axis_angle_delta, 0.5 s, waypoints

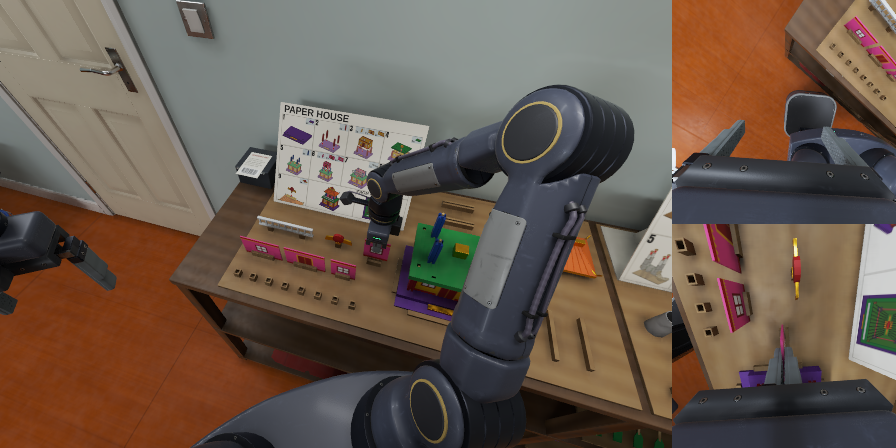R 438 -249 92, 0 0 -100, 84 -54 -1, 2. L 324 278 362, 0 0 -100, 0 -100 0, 110. Base. Camera 45 -22 727, 60 -18 -78, -29 -96 0

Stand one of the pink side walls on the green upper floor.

right position: -2.6 -4.1 15.6; rotation: 0.00 -0.01 -1.00 17.8; gripper: 0.0
left position: 0.0 0.0 0.0; rotation: -0.02 -1.00 -0.01 0.1
base: 0.0 0.0 0.0
